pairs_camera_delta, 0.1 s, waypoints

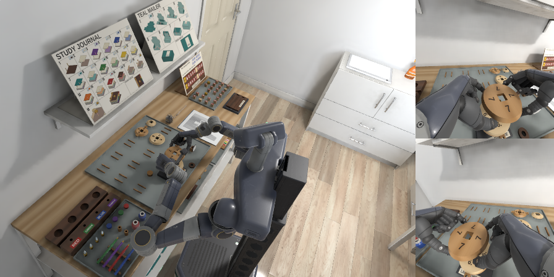R -156 61 1553, -44 90 5, -88 -44 17, 44, tips 15 7 124, 15 89 126, 6 43 72, -10 40 65, -21 39 58. L -192 108 1499, 17 7 98, 88 44 -18, 46, tips 15 -4 125, 15 -86 126, 6 -44 73, -10 -40 65, -21 -40 58. Base. Camera 1321, 15 -69 -70

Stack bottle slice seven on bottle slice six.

R: position x=-1 y=+3 z=+3 rotation rx=-0.3 ry=+0.2 rz=-0.3 grip=+1 thumb thumb_x=+0 thumb_y=+0 thumb_z=+0 index index_x=+0 index_y=+0 index_z=+0 middle middle_x=+0 middle_y=+0 middle_z=+0 ring ring_x=+0 ring_y=+0 ring_z=+0 little little_x=+0 little_y=+0 little_z=+0 | L: position x=-1 y=+1 z=+4 grip=-1 thumb thumb_x=+0 thumb_y=+0 thumb_z=+0 index index_x=+0 index_y=+0 index_z=+0 middle middle_x=+0 middle_y=+0 middle_z=+0 ring ring_x=+0 ring_y=+0 ring_z=+1 little little_x=+0 little_y=+0 little_z=+0 | base forward=+0 left=+0 turn_left=+0.0
